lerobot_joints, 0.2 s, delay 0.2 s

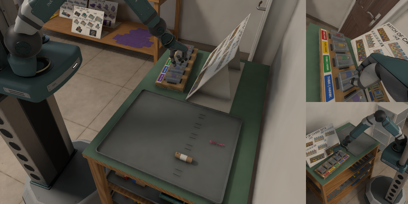R joints -39 40 104 0 0, 517 387 77, 0 -1 -100, 77 63 0, 5, tips 15 33 125, 16 61 125, 6 44 74. Torso joints 627. Base. Camera 712 -540 694, -24 69 -68, 95 33 0
{"j1.pos": -38.8, "j2.pos": 39.5, "j3.pos": 104.0, "j4.pos": -0.4, "j5.pos": -0.5, "grip.pos": 5, "thumb_x.pos": 15.5, "thumb_y.pos": 32.8, "thumb_z.pos": 124.6, "index_x.pos": 15.7, "index_y.pos": 61.3, "index_z.pos": 125.4, "middle_x.pos": 6.4, "middle_y.pos": 43.6, "middle_z.pos": 74.1, "t1.pos": 627.0, "forward.pos": 0.0, "left.pos": 0.0, "turn_left.pos": 0.0}

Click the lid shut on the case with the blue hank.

{"j1.pos": -39.0, "j2.pos": 40.4, "j3.pos": 103.9, "j4.pos": -1.5, "j5.pos": -0.3, "grip.pos": 5, "thumb_x.pos": 15.4, "thumb_y.pos": 32.5, "thumb_z.pos": 124.7, "index_x.pos": 15.5, "index_y.pos": 62.0, "index_z.pos": 125.8, "middle_x.pos": 6.4, "middle_y.pos": 43.4, "middle_z.pos": 73.9, "t1.pos": 627.0, "forward.pos": 0.0, "left.pos": 0.0, "turn_left.pos": 0.0}
